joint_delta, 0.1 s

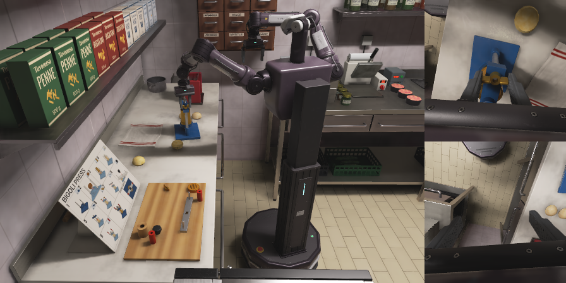R joints 149 -9 -118 73 -77 67 164, 439 73 430, 0 0 -100, 0 100 0, 110. L joints -2 127 -18 105 -60 31 107, 374 518 218, 0 0 -100, 1 100 0, 41. Torso joints 829. Base. Camera -1294 823 973, 83 -23 -51, -28 -96 -2

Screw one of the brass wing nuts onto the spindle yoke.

R500498500499500501500500 L494512493501517508408512 B500500500
